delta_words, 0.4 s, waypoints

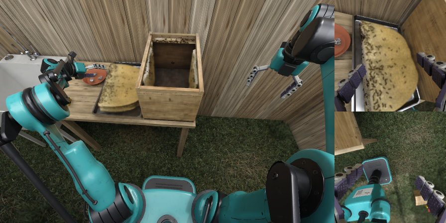R 383 437 383, 0 100 -1, 87 0 -49, 116. L -414 616 688, 47 64 61, 83 -55 -6, 114. Camera 862, 0 84 54, 100 0 0

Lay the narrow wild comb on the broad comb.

R right 0 tipaway 0 L right 13 up 50 near 40 tipleft 5
